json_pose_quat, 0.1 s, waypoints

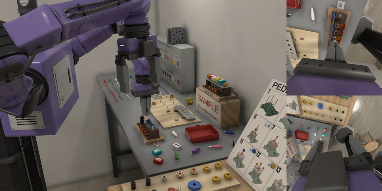R 410 -247 313, 1 0 -100, -76 -65 0, 94. L 411 73 93, 0 0 -100, -95 -30 0, 7. Base. Camera 441 -968 545, -3 94 -35, 100 1 -6
{"right": {"position": [0.410, -0.247, 0.313], "rotation": [0.000, -0.907, 0.420, -0.003], "gripper": 0.094}, "left": {"position": [0.411, 0.073, 0.093], "rotation": [0.000, -0.806, 0.592, 0.002], "gripper": 0.007}, "base": [0.000, 0.000, 0.000]}

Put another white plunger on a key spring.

{"right": {"position": [0.410, -0.246, 0.313], "rotation": [0.002, -0.909, 0.417, -0.001]}, "left": {"position": [0.411, 0.074, 0.087], "rotation": [-0.001, -0.806, 0.592, 0.001], "gripper": 0.000}, "base": [0.000, 0.000, -0.001]}
